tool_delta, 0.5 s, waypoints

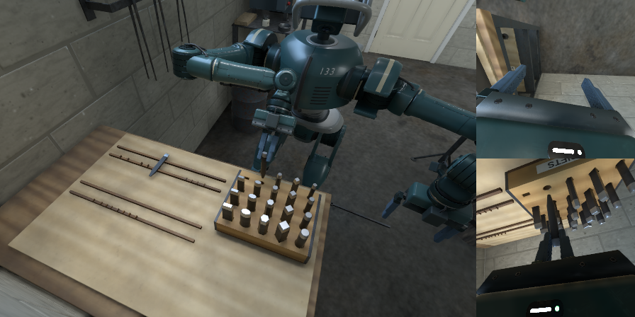R 81 483 449, -25 71 -66, 92 -3 -39, 15. L 447 550 279, 0 100 0, 85 0 -53, 110. Base. Camera 664, 1 74 67, 100 -1 0

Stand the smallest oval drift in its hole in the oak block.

R508502509501500496485 L500500500 B500500500
